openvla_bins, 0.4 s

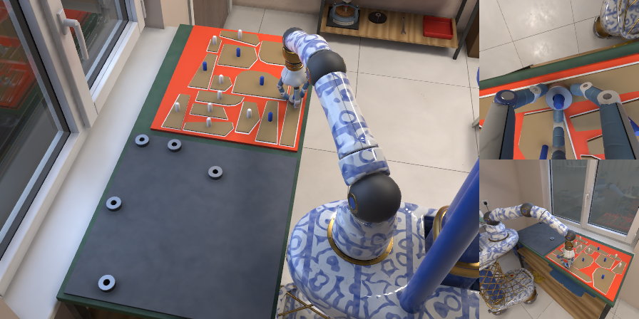R 189 -210 1703, 9 61 78, -82 49 -29, 42, tips 0 -29 146, 25 14 146, -25 13 146. Base. Camera 1233, 0 -62 -78

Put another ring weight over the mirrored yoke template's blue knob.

124 116 104 128 129 129 107 128 122 128 134 132 128 123 132 128 128 128 128
